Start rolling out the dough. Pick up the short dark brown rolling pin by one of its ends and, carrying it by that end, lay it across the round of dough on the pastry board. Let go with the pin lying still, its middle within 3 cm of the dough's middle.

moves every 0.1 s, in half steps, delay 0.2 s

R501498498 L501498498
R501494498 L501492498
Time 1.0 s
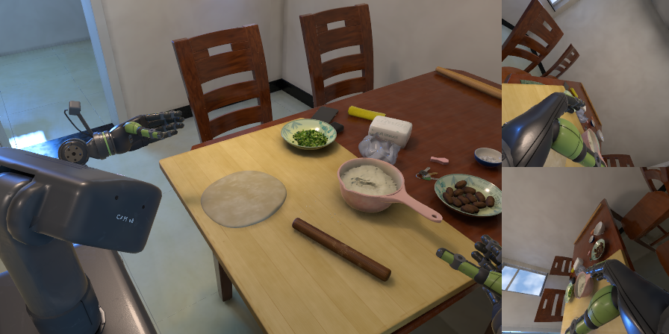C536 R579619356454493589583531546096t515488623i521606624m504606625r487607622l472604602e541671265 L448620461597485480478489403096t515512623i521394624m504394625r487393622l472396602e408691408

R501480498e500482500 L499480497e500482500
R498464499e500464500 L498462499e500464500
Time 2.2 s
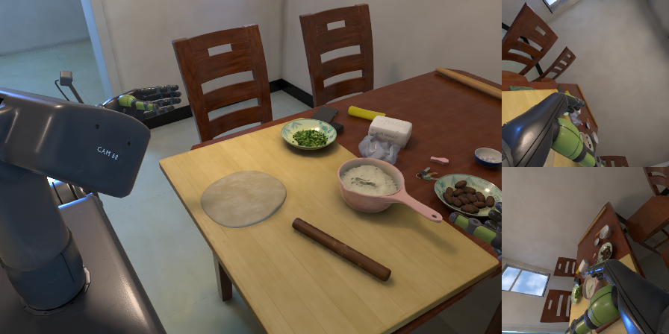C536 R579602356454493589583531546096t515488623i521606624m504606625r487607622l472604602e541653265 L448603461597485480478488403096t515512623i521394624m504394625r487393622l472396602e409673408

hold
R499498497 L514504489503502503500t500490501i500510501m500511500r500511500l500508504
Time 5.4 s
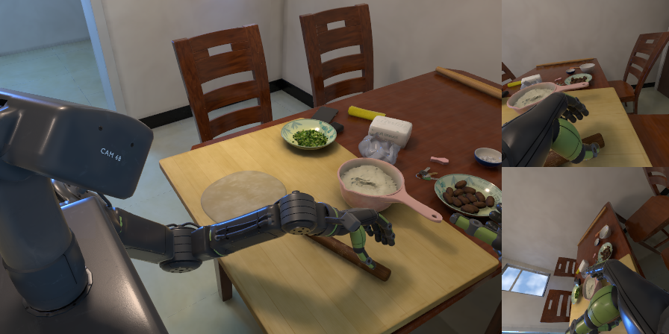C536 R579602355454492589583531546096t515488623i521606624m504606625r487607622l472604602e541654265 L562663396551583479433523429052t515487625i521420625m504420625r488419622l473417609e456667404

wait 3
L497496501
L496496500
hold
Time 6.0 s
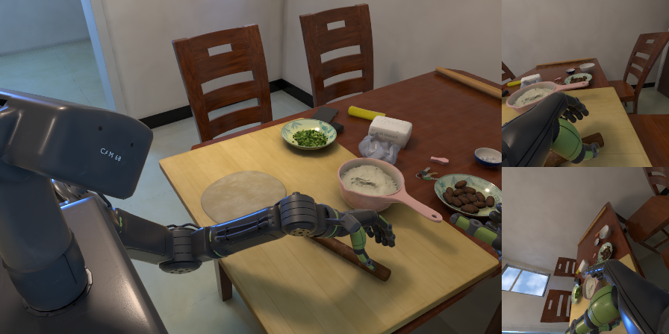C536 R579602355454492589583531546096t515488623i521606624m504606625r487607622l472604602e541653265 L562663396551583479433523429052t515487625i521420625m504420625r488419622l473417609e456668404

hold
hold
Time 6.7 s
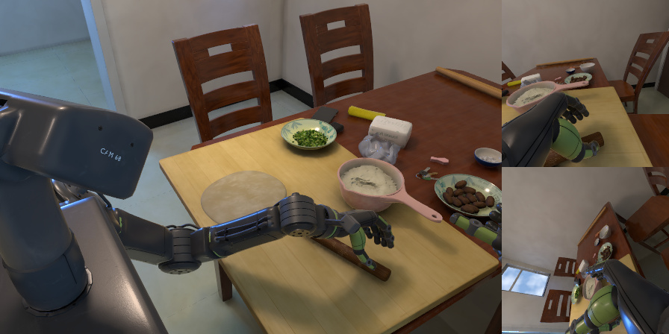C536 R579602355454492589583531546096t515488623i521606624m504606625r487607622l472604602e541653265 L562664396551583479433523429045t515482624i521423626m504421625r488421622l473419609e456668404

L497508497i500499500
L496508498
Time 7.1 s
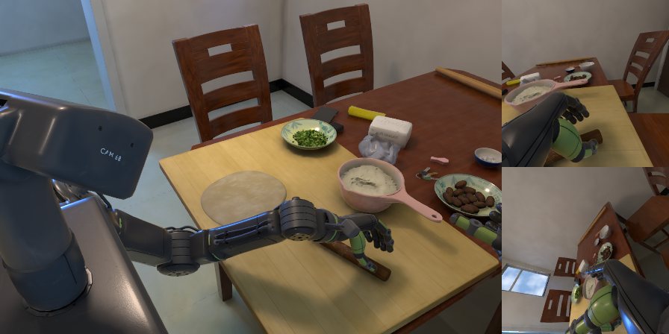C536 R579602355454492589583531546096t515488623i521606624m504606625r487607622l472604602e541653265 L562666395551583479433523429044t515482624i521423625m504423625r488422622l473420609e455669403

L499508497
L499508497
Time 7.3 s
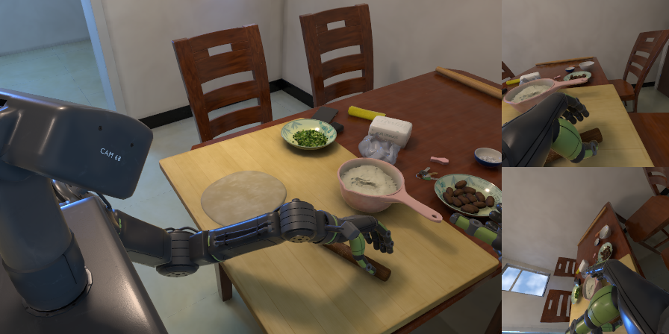C536 R579602355454492589583531546096t515488623i521606624m504606625r487607622l472604602e541653265 L562667395551583479433523429045t515483624i521423625m504423625r488422622l473420609e455669403

L498506499
L498506499
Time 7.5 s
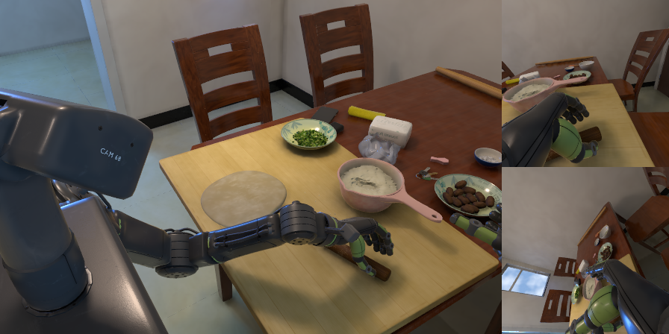C536 R579602355454492589583531546096t515488623i521606624m504606625r487607622l472604602e541653265 L562668395551583479433523429045t515483624i521423625m504423625r488422622l473420609e454669402

L498508499
L496508498
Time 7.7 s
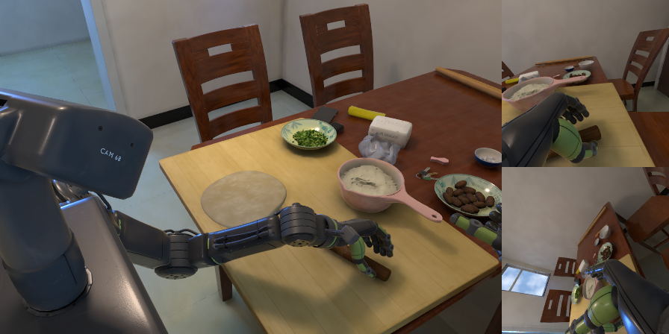C536 R579602355454492589583531546096t515488623i521606624m504606625r487607622l472604602e541653265 L562669394551583479433523429045t515483624i521423625m504423625r488422622l473420609e454670402

L497508501
L497508501
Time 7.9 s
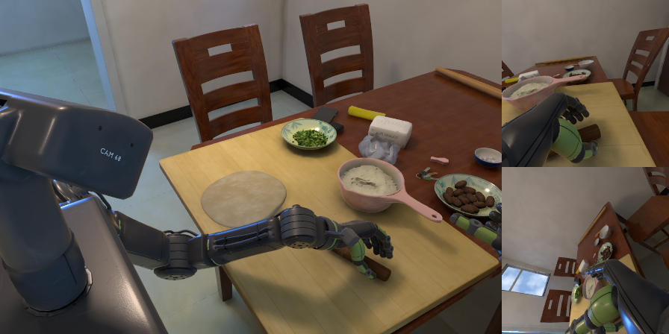C536 R579602355454492589583531546096t515488623i521606624m504606625r487607622l472604602e541653265 L562670394551583479433523429045t515483624i521423625m504423625r488422622l473420609e454670402

L497510501
L498510499
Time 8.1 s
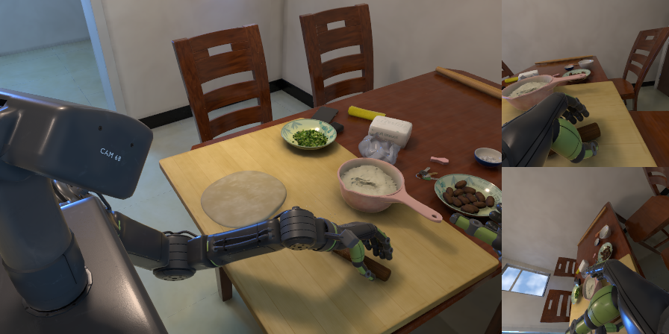C536 R579602355454492589583531546096t515488623i521606624m504606625r487607622l472604602e541653265 L562672394551583479433523429045t515483624i521423625m504423625r488422622l473420609e453671401

L498508499
L498508499
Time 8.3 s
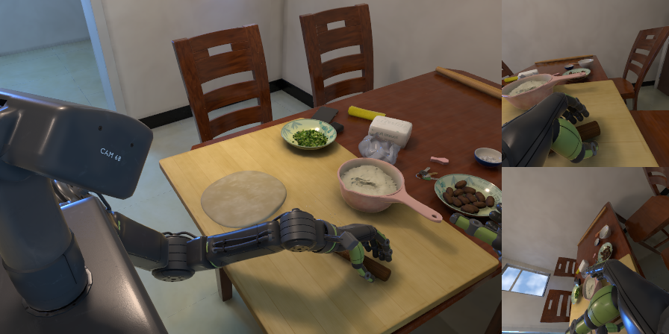C536 R579602355454492589583531546096t515488623i521606624m504606625r487607622l472604602e541653265 L562673394551583479433523429045t515483624i521423625m504423625r488422622l473420609e452671401

L497508501
L497510501
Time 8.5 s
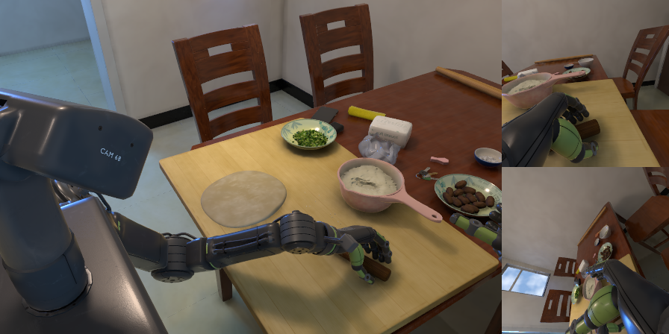C536 R579602355454492589583531546096t515488623i521606624m504606625r487607622l472604602e541653265 L562674394551583479433523429045t515483624i521423625m504423625r488422622l473420609e452671401

L497510501
L497498501
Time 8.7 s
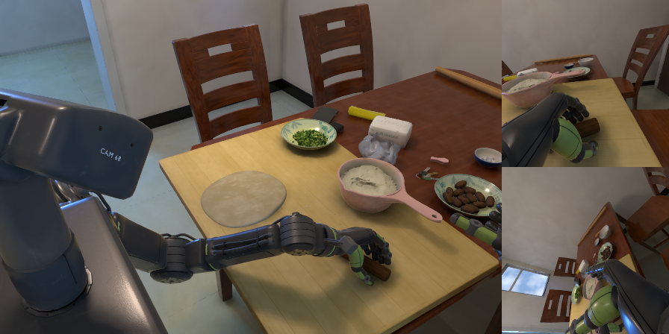C536 R579602355454492589583531546096t515488623i521606624m504606625r487607622l472604602e541653265 L562675394551583479433523429045t515483624i521423625m504423625r488422622l473420609e452672401

Lt498502500
hold
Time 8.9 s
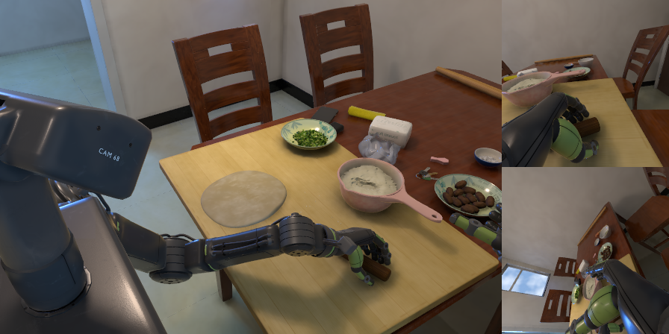C536 R579602355454492589583531546096t515488623i521606624m504606625r487607622l472604602e541653265 L562675394551583479433523429044t517482624i521423625m504423625r488422622l473420609e451672400

Lt499501500
hold
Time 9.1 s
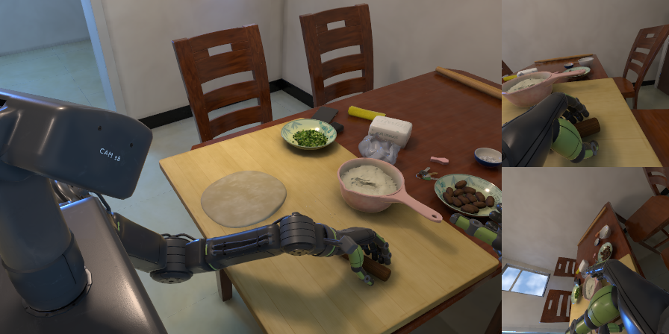C536 R579602355454492589583531546096t515488623i521606624m504606625r487607622l472604602e541653265 L562675394551583479433523429046t515483624i521423625m504423625r488422622l473420609e452672401

hold
L498498499
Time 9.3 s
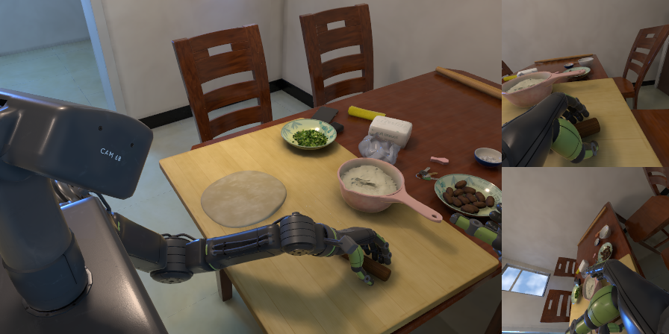C536 R579602355454492589583531546096t515488623i521606624m504606625r487607622l472604602e541653265 L562675394551583479433523429046t516483624i521423625m504423625r488422622l473420609e452672400

Lt499496500i500505500m500505500r500505500l500504500e500492513
hold
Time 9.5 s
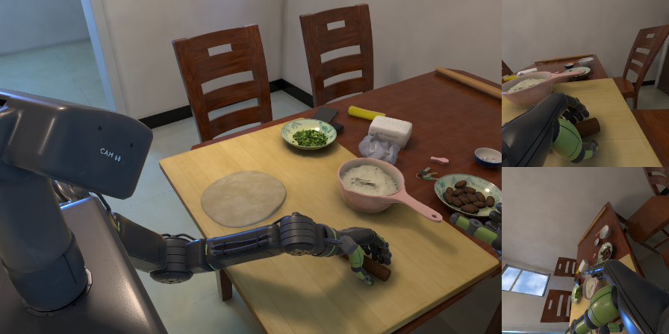C536 R579602355454492589583531546096t515488623i521606624m504606625r487607622l472604602e541653265 L562675394551583479433523429045t515483624i521423625m504423625r488422622l473420609e452672400

Lt500496500i500505500m500505500r500505500l500504500
Lt500496500i500505500m500505500r500505500l500504500
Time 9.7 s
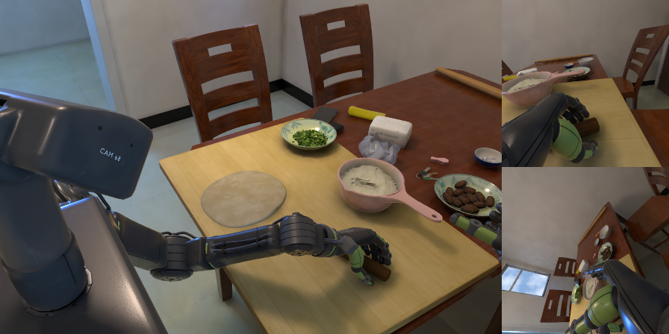C536 R579602355454492589583531546096t515488623i521606624m504606625r487607622l472604602e541653265 L562675394551583479433523429042t515482624i521425625m504425625r488424622l473422609e452671402

Li500505500m500505500r500505500l500504500
L497496501t500497500i500505500m500505500r500505500l500504500
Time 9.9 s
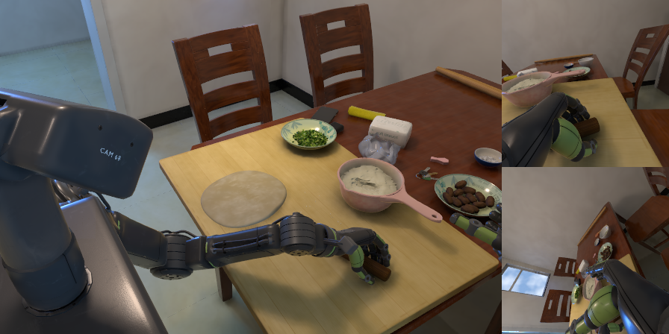C536 R579602355454492589583531546096t515488623i521606624m504606625r487607622l472604602e541653265 L562675394551583479433523429037t515479624i521428625m504428625r488427622l473424609e452671402

Lt500497500i500505500m500505500r500505500l500504500
Lt500496500i500505500m500505500r500505500l500504500
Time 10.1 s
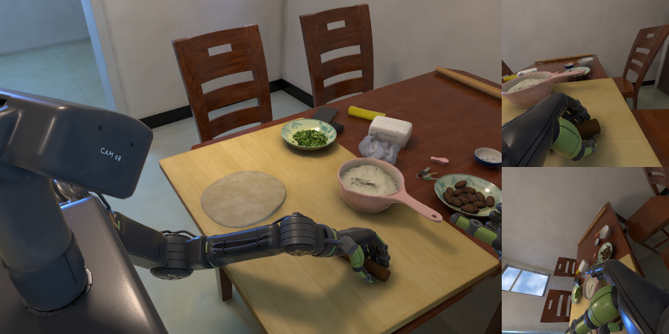C536 R579602355454492589583531546096t515488623i521606624m504606625r487607622l472604602e541653265 L562675394551583479433523429031t515478624i521432625m504432625r488431622l473427609e452671402

Lt500496500i500505500m500505500r500505500l500505500
Lt500495499i500503499m500501499r500506500l500508500
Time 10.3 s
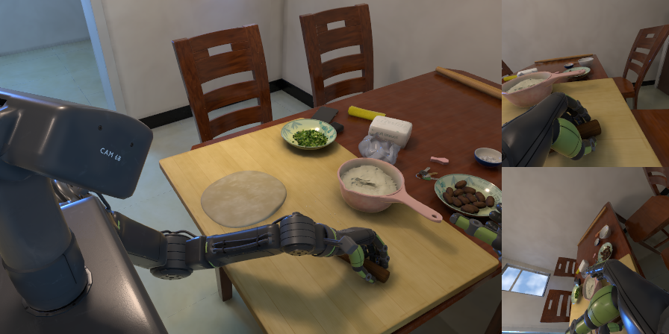C536 R579602355454492589583531546096t515488623i521606624m504606625r487607622l472604602e541653265 L562675394551583479433523429027t515476624i521434625m504434625r488434622l473429609e452671402

Lt501482495i500509497m500504498r500504500
Lt503470490i499514495m500507497
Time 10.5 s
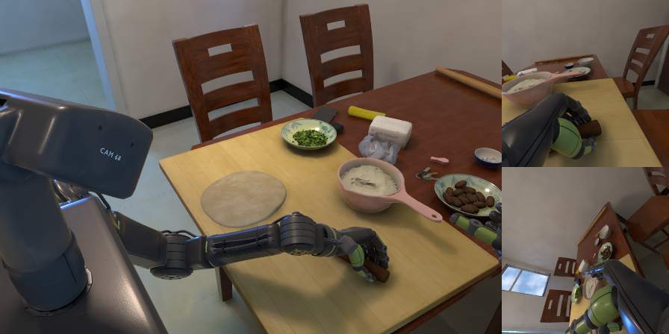C536 R579602355454492589583531546096t515488623i521606624m504606625r487607622l472604602e541653265 L562675394551583479433523429026t515476625i521436626m504436626r488437622l473433609e452671402

Lt503467487i499516494m500508496r500505498
Lt503467488i499518494m500510497r500506498l500503499
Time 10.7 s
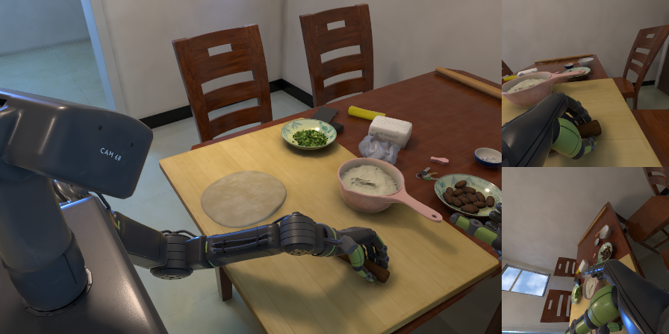C536 R579602355454492589583531546096t515488623i521606624m504606625r487607622l472604602e541653265 L562675394551583479433523429024t515475624i521436625m504435625r487438622l472437609e452671402

Lm501510496
hold
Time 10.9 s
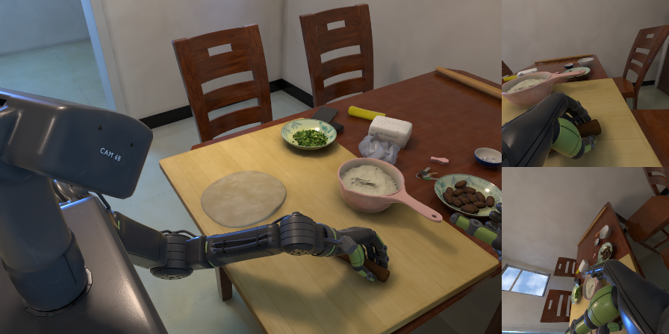C536 R579602355454492589583531546096t515488623i521606624m504606625r487607622l472604602e541653265 L562675394551583479433523429023t516473624i521436625m504436625r487438622l472437609e452671402

Lt502468487i499519493m501510496r501505498l501501500
hold
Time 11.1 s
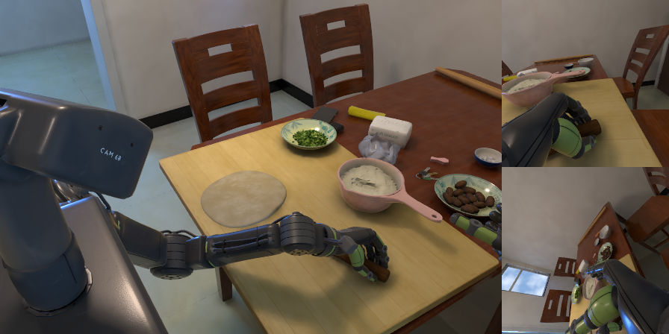C536 R579602355454492589583531546096t515488623i521606624m504606625r487607622l472604602e541653265 L562675394551583479433523429022t516473624i521436625m504436625r487439622l472439609e452671402

L498494499
L498488499
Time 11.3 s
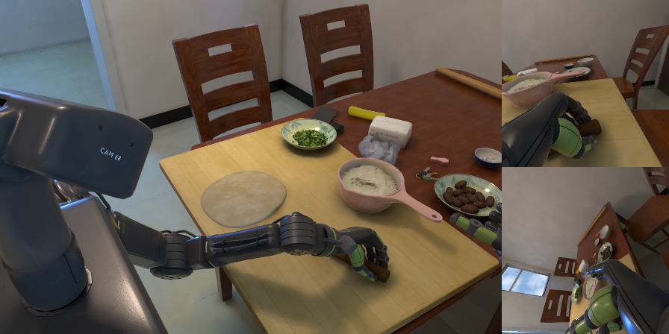C536 R579602355454492589583531546096t515488623i521606624m504606625r487607622l472604602e541653265 L562675394551583479433523429022t516473624i521436625m504436625r487439622l472439609e452671402

L497476501
L497466503
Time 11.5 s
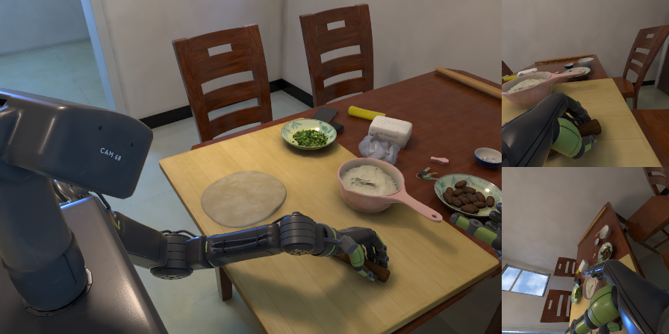C536 R579602355454492589583531546096t515488623i521606624m504606625r487607622l472604602e541653265 L562674394551583479433523429022t517473624i520436625m504436625r487439622l473439609e452670402

L496454505
L491446509499498502500
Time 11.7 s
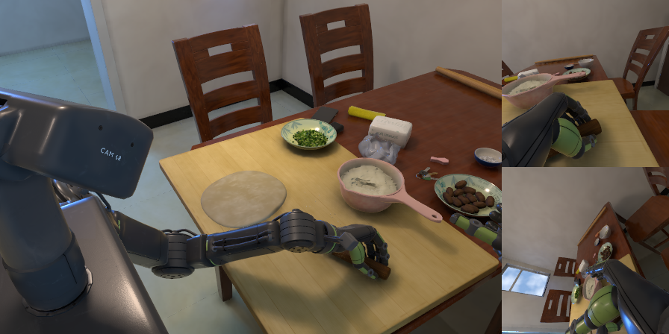C536 R579602355454492589583531546096t515488623i521606624m504606625r487607622l472604602e541653265 L562671394551583479433523429022t517473624i520436625m504436625r487439622l473439609e453670403

L484438521501490503500t500468487
L473438534501482503500
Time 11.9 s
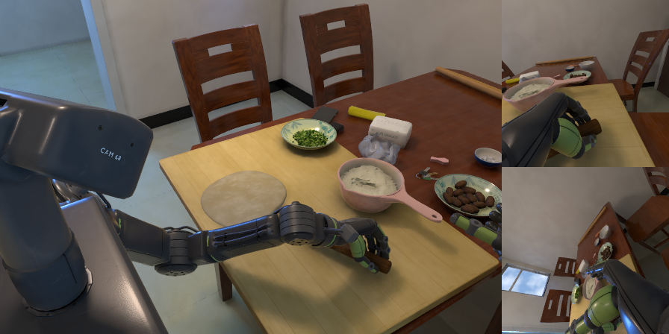C536 R579602355454492589583531546096t515488623i521606624m504606625r487607622l472604602e541653265 L562667395551583479434523429022t517473624i520436625m504436625r487439622l473439609e454669403

L461444552501476503500e503484523
L450454570501474503500
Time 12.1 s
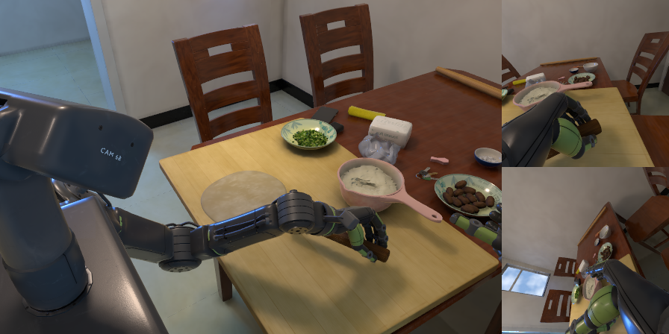C536 R579602355454492589583531546096t515488623i521606624m504606625r487607622l472604602e541653265 L560660398552583481437522426022t517473624i520436625m504436625r487439622l473439609e456667404

L444466578502472501500
L441478581501472503500
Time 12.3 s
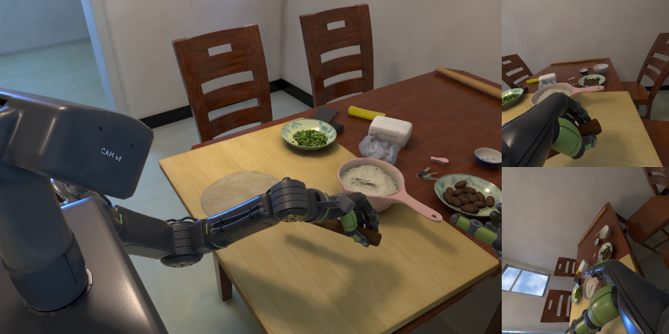C536 R579602355454492589583531546096t515488623i521606624m504606625r487607622l472604602e541653265 L556654404553584486444522420022t517473624i520436625m504436625r487439622l473439609e456666407

L440486583501472503500t499468487
L442488583501472503500e467496529
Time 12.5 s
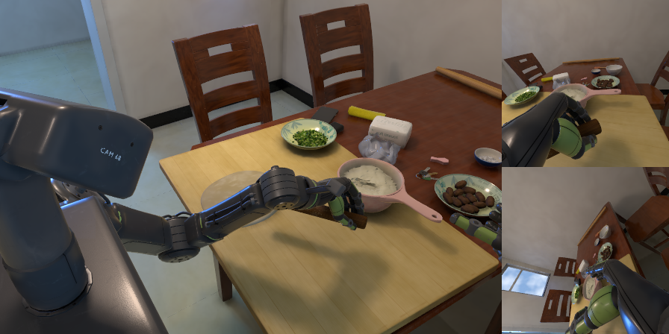C536 R579602355454492589583531546096t515488623i521606624m504606625r487607622l472604602e541653265 L548651415554584493455522413022t517473624i520436625m504436625r487439622l473439609e452665411

L442494583501472503500e465494528
L442498583501472503500e465496524
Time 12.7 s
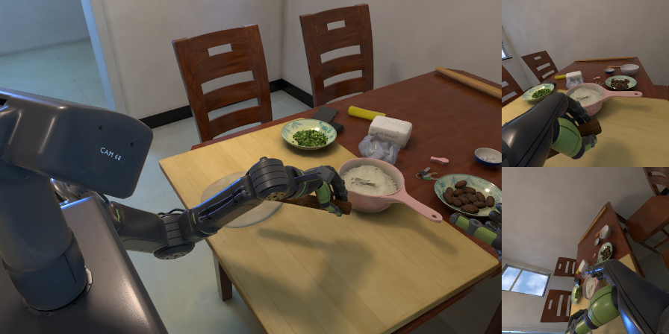C536 R579602355454492589583531546096t515488623i521606624m504606625r487607622l472604602e541653265 L543650422554584498462522410022t516473624i520436625m504436625r487439622l473439609e451665412

L441502581501472503500e464498521
L441504581501470503500e465498519
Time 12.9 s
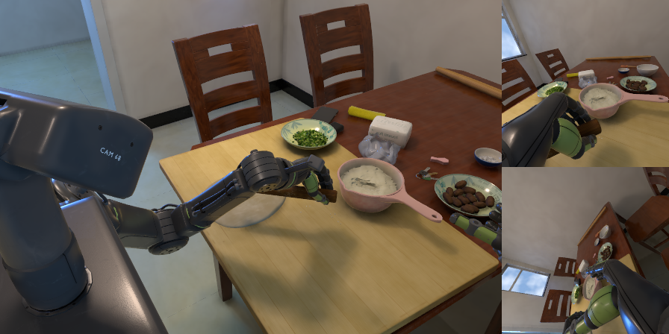C536 R579602356454492589583531546096t515488623i521606624m504606625r487607622l472604602e541653265 L537650432553585504471522407022t516473624i520436625m504436625r487439622l473439609e447664415

L444510580501472503500e465498515
L449516573501474503500t498468487l500501500e466500511
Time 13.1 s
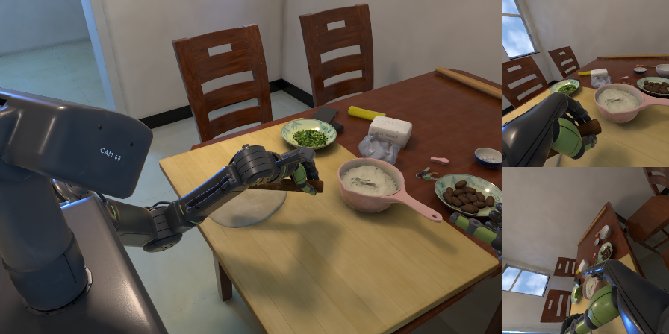C536 R579602356454492589583531546096t515488623i521606624m504606625r487607622l472604602e541654265 L530650441552585509482522404022t516473624i520436625m504436625r487439622l473439609e443664417

L456522563501476503500e468502507
L463528551501480503500
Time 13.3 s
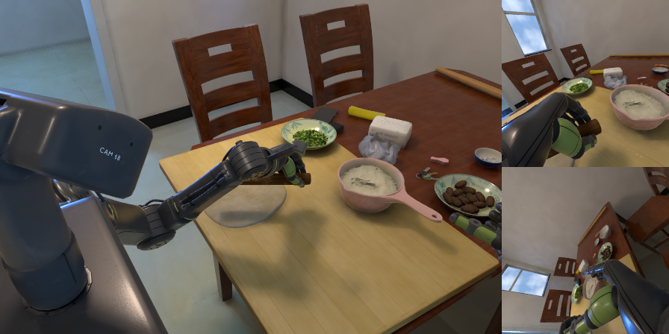C536 R579602356454493589583531546096t515488623i521606624m504606625r487607622l472604602e541653265 L523653452550585516494522403022t516473624i520436625m504436625r487439622l473439609e436664419

L473532536
L483534523500496500500
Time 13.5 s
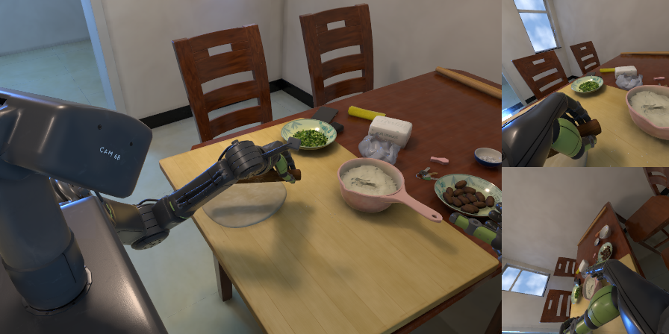C536 R579602356454493589583531546096t515488623i521606624m504606625r487607622l472604602e541653265 L520655457548585519500522402022t516473624i520436625m504436625r487439622l472439609e435664420

L491532511
L495526502
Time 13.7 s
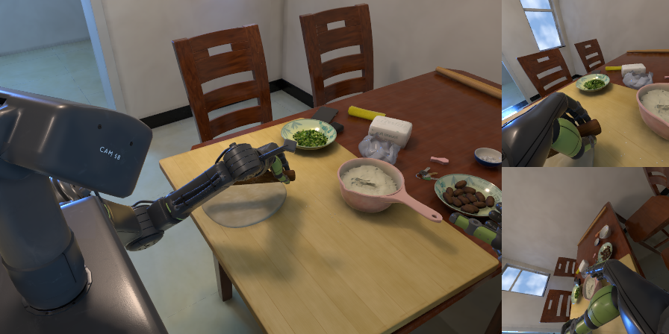C536 R579602356454493589583531546096t515488623i521606624m504606625r487607622l472604602e541653265 L517659460547586520502522402022t516473624i520436625m504436625r487439622l472439609e431665420

L498512499
hold
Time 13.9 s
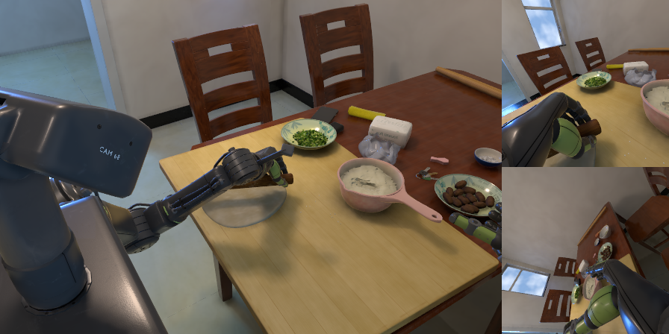C536 R579602356454493589583531546096t515488623i521606624m504606625r487607622l472604602e541653265 L517663461548586520503522402022t516473624i520436625m504436625r487439622l472439609e429666419

hold
hold
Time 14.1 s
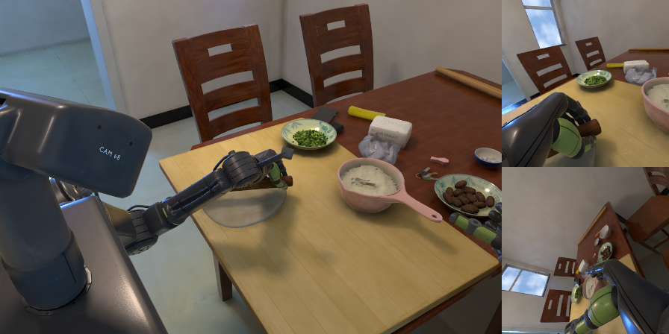C536 R579602356454493589583531546096t515488623i521606624m504606625r487607622l472604602e541653265 L517664461548585521503522402022t516473624i520436625m504436625r487439622l472439609e428667418

hold
hold
L499496497
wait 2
Lt497468487
hold
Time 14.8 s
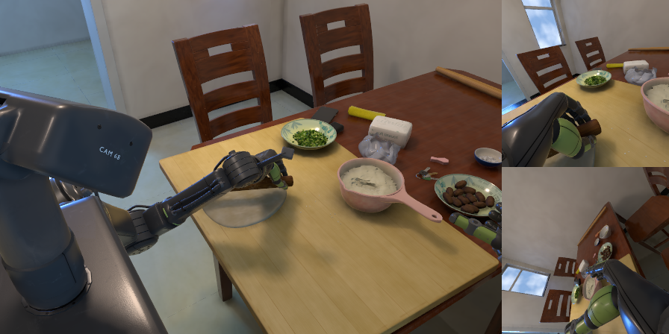C536 R579602356454492589583531546096t515488623i521606624m504606625r487607622l472604602e541653265 L517664461548585521503522402022t516473624i520436625m504436625r487439622l472439609e428667418

L498500499
L498508504
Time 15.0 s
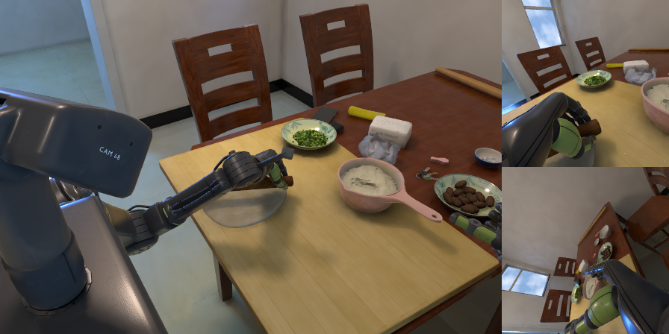C536 R579602356454492589583531546096t515488623i521606624m504606625r487607622l472604602e541653265 L517664461548585521503522402022t515473624i520436625m504436625r487439622l472438609e428667418

L498516508500500500500
L498524508501500498500
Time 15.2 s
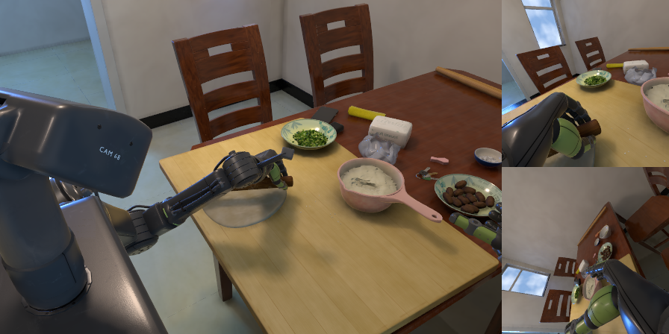C536 R579602356454492589583531546096t515488623i521606624m504606625r487607622l472604602e541653265 L517664461548585521503522402022t515474624i520436625m504436625r487439622l472438609e428667418

L498528508
L498524504501500498500
